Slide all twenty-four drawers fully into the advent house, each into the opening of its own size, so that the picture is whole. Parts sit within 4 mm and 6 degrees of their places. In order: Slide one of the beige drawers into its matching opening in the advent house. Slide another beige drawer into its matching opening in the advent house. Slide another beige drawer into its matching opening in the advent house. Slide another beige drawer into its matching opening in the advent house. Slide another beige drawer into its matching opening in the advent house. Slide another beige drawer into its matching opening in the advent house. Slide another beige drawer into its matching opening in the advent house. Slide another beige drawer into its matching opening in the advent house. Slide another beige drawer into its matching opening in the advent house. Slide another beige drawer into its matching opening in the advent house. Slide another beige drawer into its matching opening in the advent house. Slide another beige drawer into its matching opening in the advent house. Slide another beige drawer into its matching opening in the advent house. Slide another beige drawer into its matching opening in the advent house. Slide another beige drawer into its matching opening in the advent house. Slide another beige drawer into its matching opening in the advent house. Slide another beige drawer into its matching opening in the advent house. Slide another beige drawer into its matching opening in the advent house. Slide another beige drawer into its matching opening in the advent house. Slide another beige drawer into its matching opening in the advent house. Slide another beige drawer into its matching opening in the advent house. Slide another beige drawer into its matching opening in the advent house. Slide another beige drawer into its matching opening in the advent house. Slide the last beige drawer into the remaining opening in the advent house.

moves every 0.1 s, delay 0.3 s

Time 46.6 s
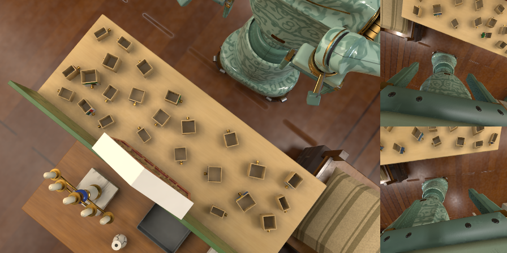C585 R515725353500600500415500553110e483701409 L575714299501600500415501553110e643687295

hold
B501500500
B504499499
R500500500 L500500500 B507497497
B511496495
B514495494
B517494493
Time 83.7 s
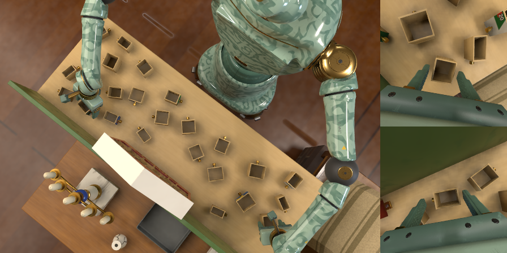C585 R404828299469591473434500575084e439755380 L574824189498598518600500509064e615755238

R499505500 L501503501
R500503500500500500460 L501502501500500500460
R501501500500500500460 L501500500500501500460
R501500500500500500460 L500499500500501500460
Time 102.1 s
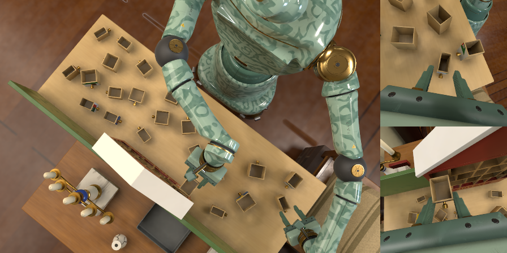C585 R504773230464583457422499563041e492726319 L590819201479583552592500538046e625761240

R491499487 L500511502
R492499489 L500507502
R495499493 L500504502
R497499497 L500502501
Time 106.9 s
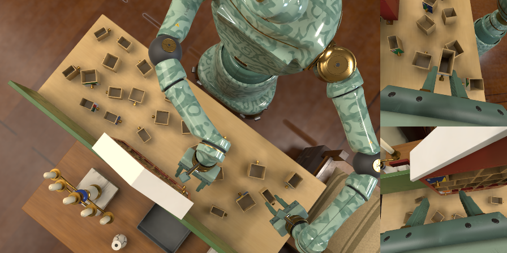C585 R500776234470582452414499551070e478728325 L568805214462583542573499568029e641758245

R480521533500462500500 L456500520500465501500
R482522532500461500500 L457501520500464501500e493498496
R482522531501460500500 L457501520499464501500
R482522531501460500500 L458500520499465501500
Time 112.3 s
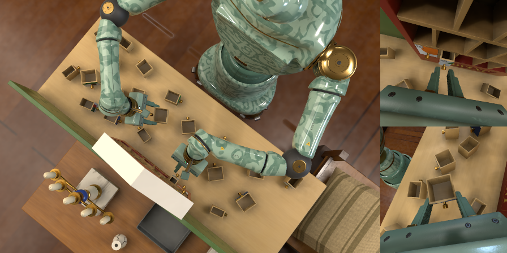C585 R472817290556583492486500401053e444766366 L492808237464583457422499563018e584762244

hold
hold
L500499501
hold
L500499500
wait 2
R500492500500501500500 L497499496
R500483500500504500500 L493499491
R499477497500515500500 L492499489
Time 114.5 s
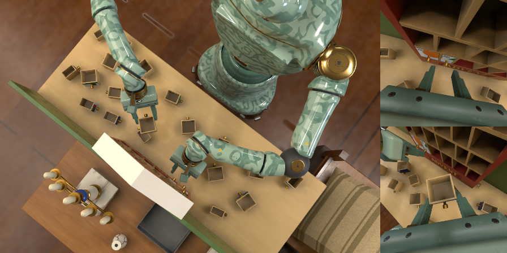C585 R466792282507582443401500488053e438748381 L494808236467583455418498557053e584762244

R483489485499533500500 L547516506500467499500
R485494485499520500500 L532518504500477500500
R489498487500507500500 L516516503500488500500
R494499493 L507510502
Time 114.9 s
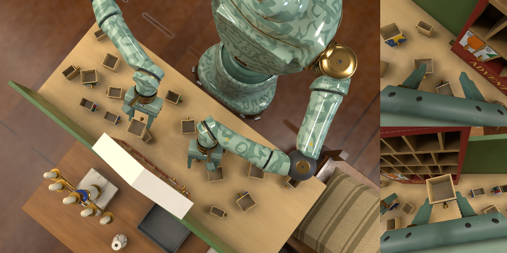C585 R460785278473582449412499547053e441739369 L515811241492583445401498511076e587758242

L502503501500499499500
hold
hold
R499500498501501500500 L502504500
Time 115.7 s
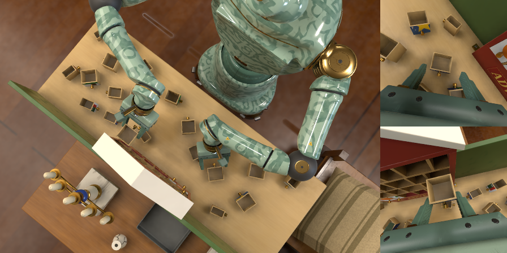C585 R454783272464582456422499562053e445736361 L525819242505583444401499489076e588759242

R491499488 L502521496
R492499488 L501516497
R493499491 L501510498
R496499495 L501506500
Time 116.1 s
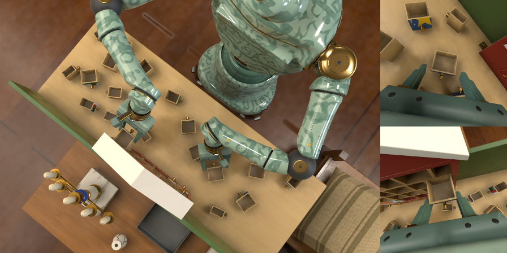C585 R452783269464582456422499562053e445737359 L526827241506583444401499488076e588764243

R498499497 L501503500
R500499499
hold
hold
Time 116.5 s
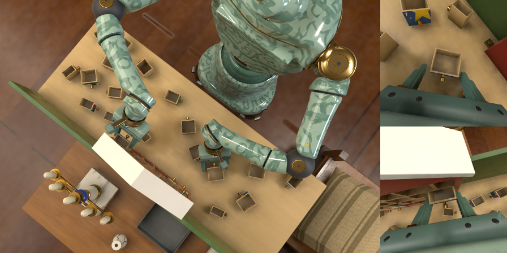C585 R448783264464582456422499562053e446738356 L526832240506583444401499488076e589767244

R501499501501500500510 L500499500500500500460
R501499500501500500507 L500499500500500500460
L500499500500500500460
R500500501 L500500501500500500490
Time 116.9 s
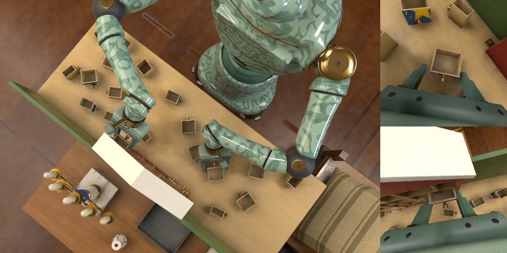C585 R448783264464582456422499563053e446738356 L526832240506583444401499488076e589768244

R501500502 L500499501500500500490
R503499505 L501497501500500500490
R506499509 L501493500
R509499511 L500486500
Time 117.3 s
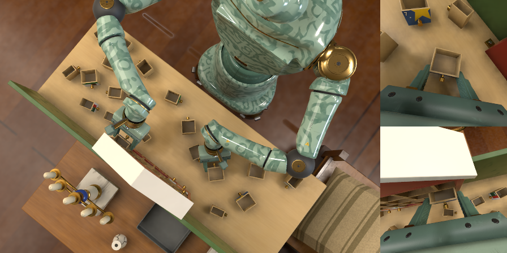C585 R448783264464583457422499563060e447738356 L526832240506583444401499488059e589767244

R509499511 L500480500
R506500508 L500477501
R503500504500500500460 L500475501
R501500502500500500460 L500478501
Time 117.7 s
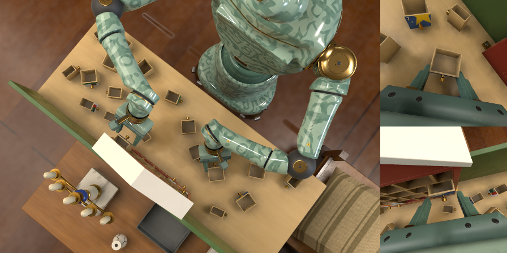C585 R451783268464582456422499563060e446737358 L526828240506583444401499488059e589766243

R501499501500500500470 L500483500
R501499501 L500490500
hold
hold
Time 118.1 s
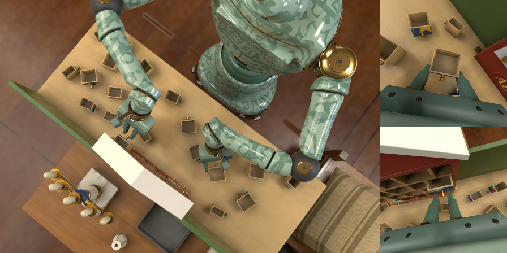C585 R452783269464582456422499563018e445737359 L526818240506583444401499488059e589759242

hold
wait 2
R497499496
R494500491
R492500489
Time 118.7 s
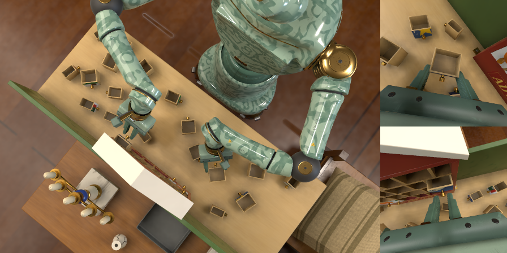C585 R452783269464582456422499563018e445737359 L526817240506583444401499488059e589757242

R491499489
R493499491 L501496500
R496499494 L500492501
R498499497 L498485501500501500500
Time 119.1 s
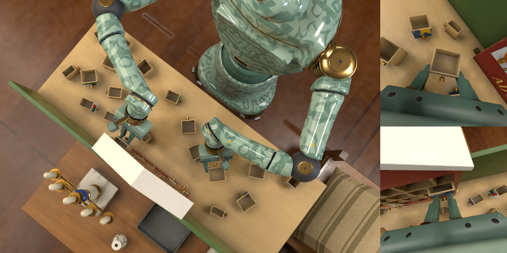C585 R449783265464583457422499563018e446738357 L526817240506583444401499488059e589757242

R500499501 L496479502500503500500
R505499507 L491473503500507500500
R509500516500501500534 L485469505500511500500
R508505529501506498500 L482468506500514500500
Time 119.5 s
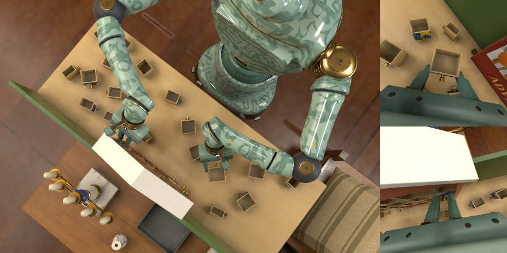C585 R448783263464583457422499563018e447738356 L525811240505583444400499490059e589753241

R503511541502512496500 L481469506500516500500e498494500
R491517544503520495500 L482470506500518500500
R479521542504527494500 L481470506500519500500
R472523537504531494500 L481471506500518500500
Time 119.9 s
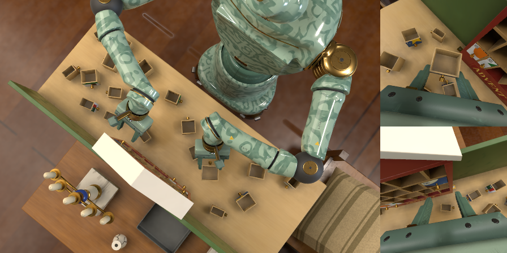C585 R451785272463583459426500567052e445738360 L519799242495583444400499508059e588749241

R469523532504534496500 L480472507500518500500
R466524526503535499500 L479472507500518501500
R465524520503534502500 L479472507500517501500
R464524514502533504500 L478473504500515500500
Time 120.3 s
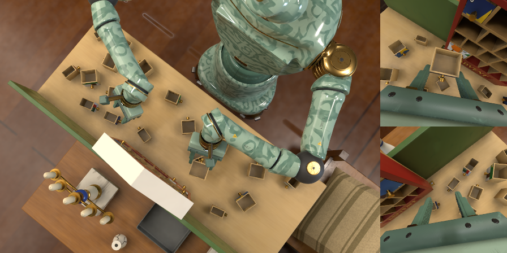C585 R439796292456589484466500594052e442738368 L509784245478583449408499539059e587746241

R462525510501531505500 L477476500500512500500
R460527509500528506500 L480485493500508500500e489505504
R462527507500522507500 L484495487499504501500
R475523504500513506500 L490499487499502501500
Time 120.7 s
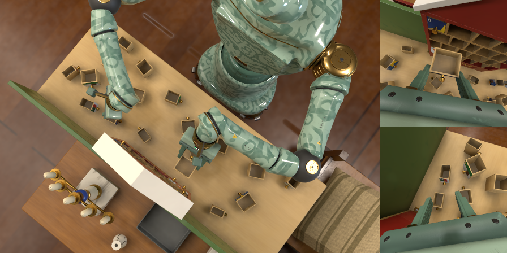C585 R425805298451587508511497599052e443739364 L500774247467583455418499557059e584744242

R489518501500506503500 L495499492
R497509500 L498499498
L500500500
hold
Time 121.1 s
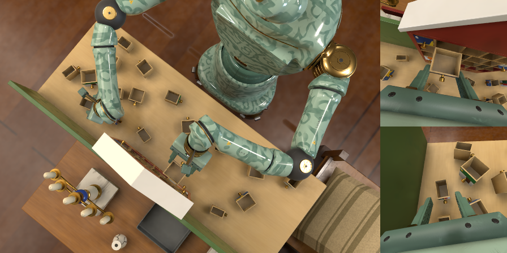C585 R412817301448583523539499592052e446747356 L494772242464583457422499563059e581747244

hold
R500502500499500500500 L499499498
R498506500 L497499495
R497510501 L495500494
R498513501500500499500 L494500493
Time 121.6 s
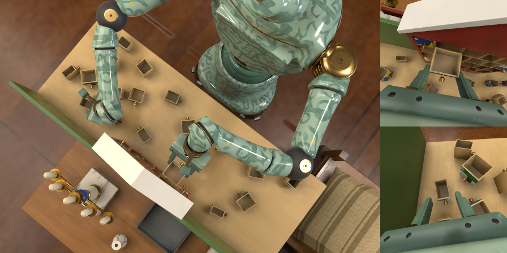C585 R411818301448582523539499592052e446749356 L493772242464583457422499562059e580747244

R498514501 L492499491
R498512501 L491499488
R499510501 L491499488
R499507501 L493499490
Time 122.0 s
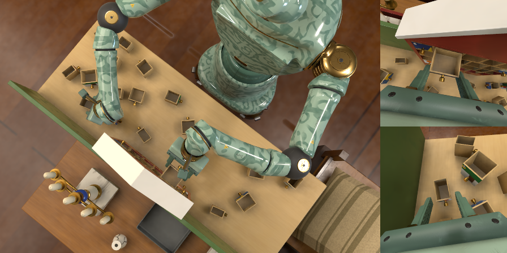C585 R410824301449583523540499592052e447752355 L491772238464583457422499562059e578748245

R499503501 L496499494
R500502501 L498499498
hold
hold
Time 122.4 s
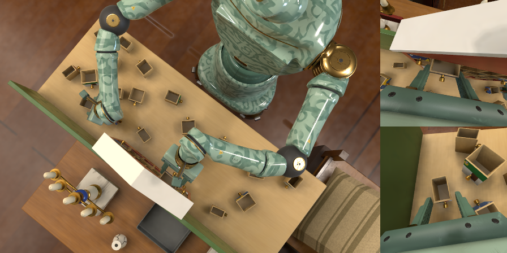C585 R409828302449583523540499592052e447754355 L487772234464583457422499562059e576748246

R500499500500500500460 L501499500501500500510
R500499500500500500460 L501499500501500500507
R501499500500500500460
R501499501500500500490
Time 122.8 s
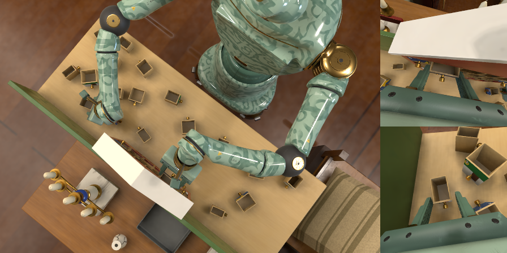C585 R409828302449583523540499592052e447755354 L487772233464583457422499562059e576748246

R501499501500500500490 L501500501
R500496500500501500490 L504500504
R500492500e500493499 L507500508
R501486501e498489502 L508499511
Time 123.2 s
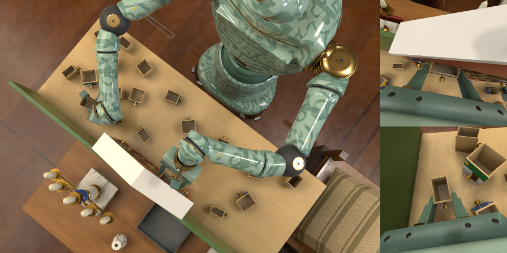C585 R409828302449583523540499592035e447755355 L487772233464583457422498562066e576748246

R500480501e497488504 L508499512
R500476501e498485504 L506499508
R500475500e498486504 L503499503500500500460
R501478500 L502499502500500500460
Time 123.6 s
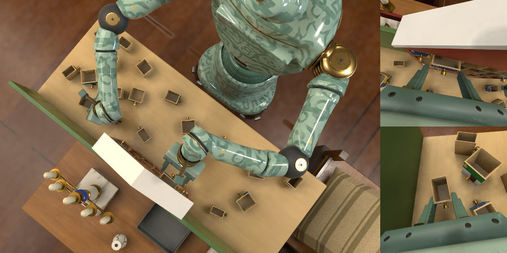C585 R409823302449583523540499592035e446751355 L490772237464583457422498563066e578748245

R501484501500500500500 L501500502500500500473
R500489501
hold
R500499500
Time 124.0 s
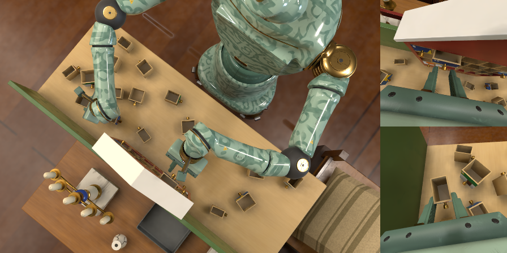C585 R409814301449583523540499592035e446746356 L491772238464583457422498563018e579748244

hold
L500499500
L497499496
L494499492
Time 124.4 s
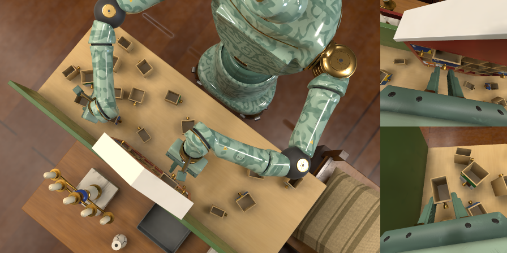C585 R409812302449583523540499592035e445745357 L491772238464583457422498563018e579748244

R500497500 L493499490
R501493500 L492499489
R504488499500498501500 L493499491
R509485498500495501500 L495499495
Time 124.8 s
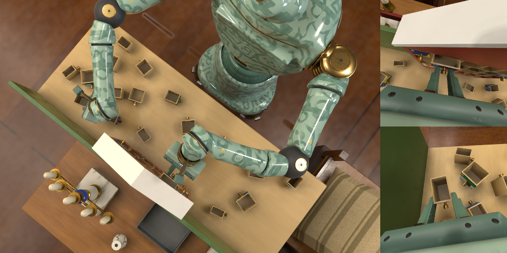C585 R409812302449583523540499592035e445745357 L489772236464583457422498562018e578748245

R517488495500491500500 L498499497
R525492491500487500500 L501499500
R527496490501483500500 L506500506
R527498489501480500500 L511502514500502500540
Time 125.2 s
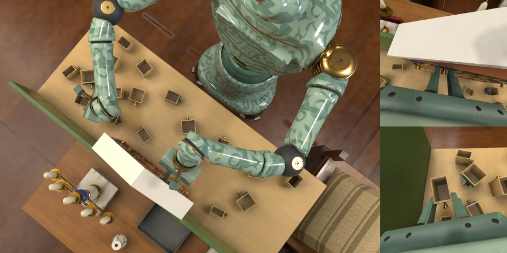C585 R413807300447583519533500595035e445741359 L486772233464583458422498563018e575748246

R527498489500479500500 L518507521500511500540
R526498490500478500500 L522515524500522500535
R526499490500478500500 L519523518500531499500
R526500489500478500500 L514528511500538499500
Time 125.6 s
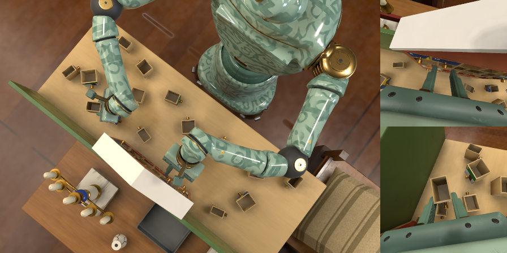C585 R424806295444583505508499600035e444740360 L489772236462583459424498565045e577749245

R524502489500478500500 L511528507500540499500
R525502490500477500500 L511527506500541500500
R525501490499478500500 L510524507500541500500
R526503490499478500500e499503504 L510524506500542500500e508521505
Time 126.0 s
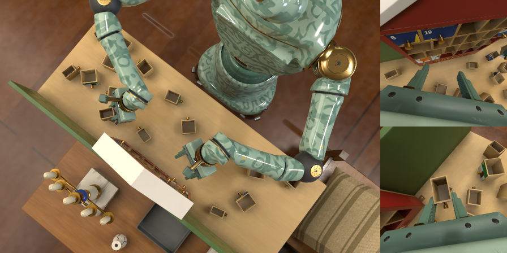C585 R436806290446583484470499595035e443742364 L497784243446583485472499596065e595764241

R528504489500478500500 L510524506500542500500e500518506
R528504488500480500500 L511525506500542500500e494512506
R526504486499482500500 L513526506499542500500e488508505
R521503483499484500500 L514527505499540500500e483507506
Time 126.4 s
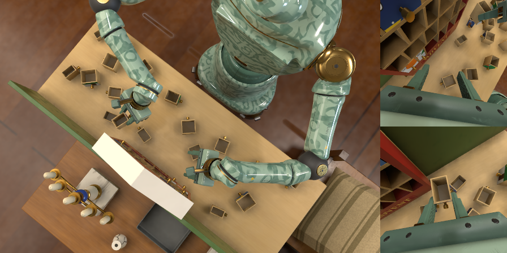C585 R446807286453582468443499582035e442744366 L501794245446582516527499596065e600771242

R508502482500489500500 L515531504500538500500
R495500483500494500500 L515532503500535500500
R492500489 L510526502499523500500
R495499494 L505518501499511500500
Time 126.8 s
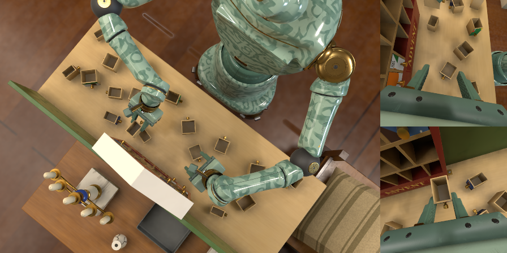C585 R456809278463582457423499564035e443746363 L507806248465582545578500563065e596776245

L503510501
R500499500
hold
hold
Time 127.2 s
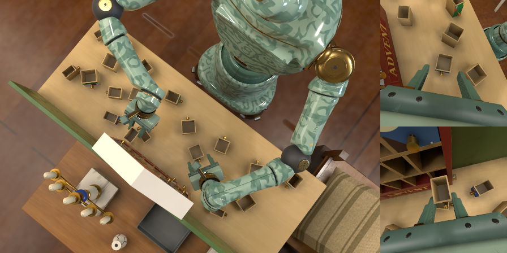C585 R454809274465582456421500562035e444747361 L511817248479582553593500537065e589779248

hold
R497500497501500500500 L500504502
R494500494502500499500 L499510504501500500500
R494500493 L499516505
R493499493 L499519505
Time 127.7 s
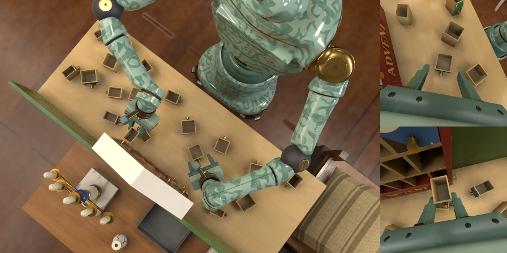C585 R453809274465582456421499562035e444747361 L511817248479582552593500537065e590779248

R492499491 L499521505
R492499489 L499520504
R493499489 L499516503
R493499491 L499510502
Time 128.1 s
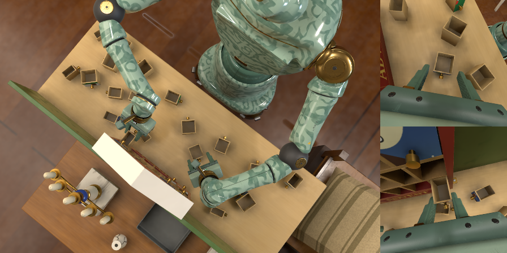C585 R450809270465584457421499562035e444747359 L510825251479582553593500537065e589782250

R496499495 L500506502
R498499498 L500503501
hold
hold
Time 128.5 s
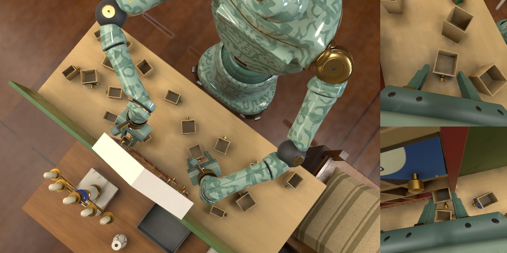C585 R447810266465584457421499562035e446748356 L509832252479582553593500537065e588786252

R501499500500500500510 L500499500500500500460
R501499500500500500507 L500499500500500500460
L501499501500500500460
R500500501 L501500501500500500490
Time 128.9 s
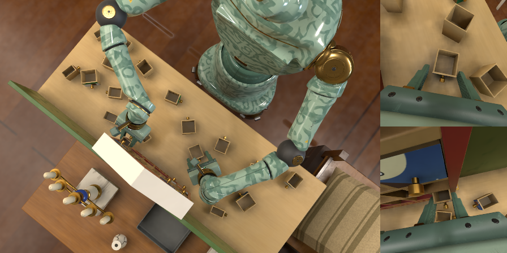C585 R446809265465583457421499562036e446748356 L509832252479582553593500537063e588786252

R501500502 L500499500500500500490
R504500505 L500497500500500500490
R507499509 L500493501
R509499512 L501486501
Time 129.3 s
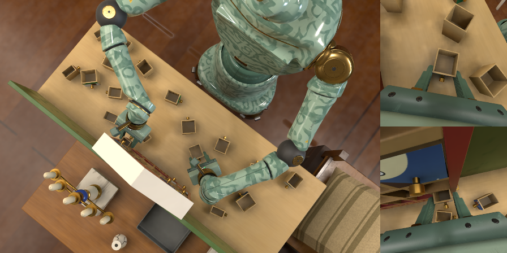C585 R447810266465583457421499562042e446748356 L509832252479582553593500537047e588786252

R509499513 L501480500
R506499509 L500477500
R503499504501500500476 L500475501
R502500501 L500478501
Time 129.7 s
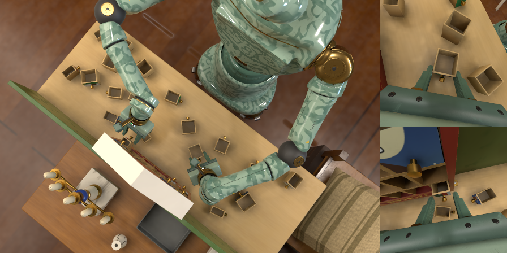C585 R450809270465583457421499562042e444748359 L510827252479582553593500537047e589784251

R502500501 L500483500
L501491501
L500496501
hold
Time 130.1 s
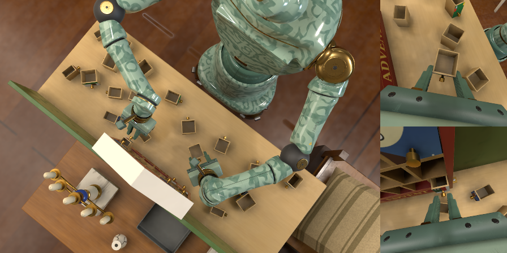C585 R451810271465584458421499562018e444748359 L509817252479582553593500537047e589780248

hold
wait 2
R497499496 L501495500
R493499491 L500490501500499501500
R491499488 L497484502500495500500
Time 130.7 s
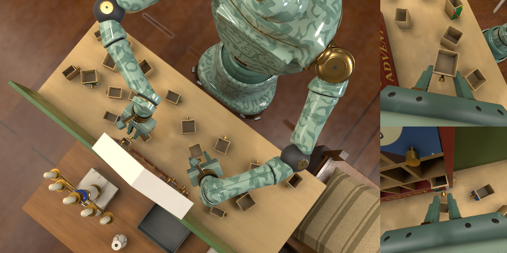C585 R451810271465584458421499562018e444747359 L509816252479582554593500537047e589779248

R491499488 L494478503500490500500
R492499491499500500500 L491475504500483500500
R495499494 L488475504500476500500
R497499497 L487477504500473500500
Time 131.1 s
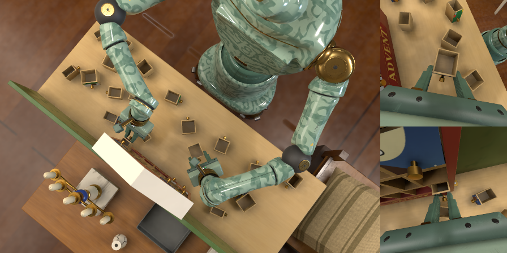C585 R448809267465584458421498562018e446748357 L508811252476582552591500542047e591777247

R501500500e500496499 L488479504500473500500
R505500507 L489481503500472500500
R510500517500499500540 L489482502500473500500
R508498534500493500540 L490481503500472501500
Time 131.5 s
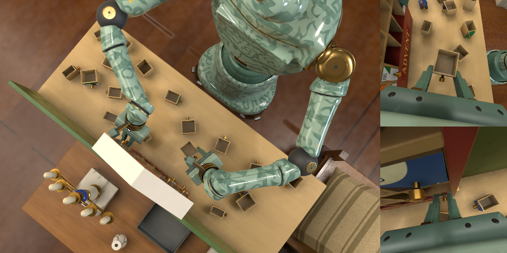C585 R446809265466584457421499562018e446749356 L504802254462582542573500568047e594775245

R503499547500484500539 L491483503500472500500
R492500552500475500500 L491483503500472500500
R483500550500469500500 L491484502500472500500
R482500546500466500500 L492485502500473500500e488488500
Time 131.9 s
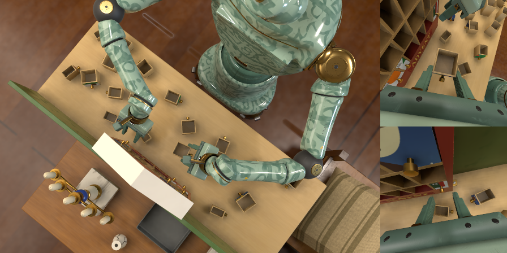C585 R449809272467583456419499558056e443747363 L499794254448582523539499592047e597772243

R483501542500465500500 L493485502500475500500
R483501540500465500500 L493485502500475500500
R483502539500466500500 L493485502500475500500
R484503540500465500500 L493484502500475500500
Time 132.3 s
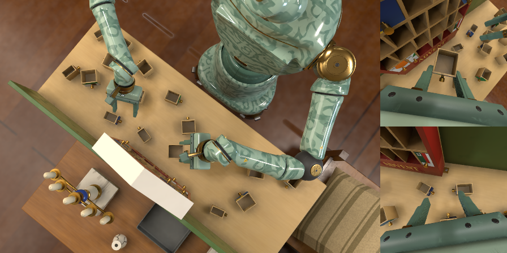C585 R443809296493584446401499511065e438748398 L495786256444583497493499600047e592765242

R483503544500463500500 L492483503500474500500
R482504547499461499500 L490481503501473500500
R481506549499462499500 L488479503501474500500
R478508552500464500500 L486481498500477500500
